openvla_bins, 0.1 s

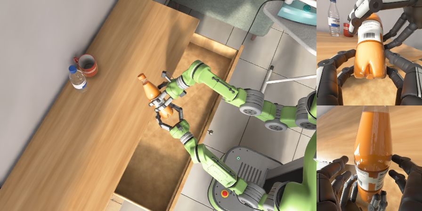R -6 -27 1425, -68 44 58, 23 -63 74, 88, tips 18 -50 146, 18 53 146, -18 51 146, -18 -49 146. L 30 22 1456, -59 -75 30, 79 -60 7, 54, tips 19 37 146, 18 -33 146, -18 -31 145, -18 35 146. Camera 2359, 2 -34 -94

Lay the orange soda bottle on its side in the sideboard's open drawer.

129 127 127 128 128 128 175 128 128 128 128 128 128 128 128 128 128 128 128 128 128 128 128 128 128 79 128 128 128 128 128 128 128 128 128 128 128 128
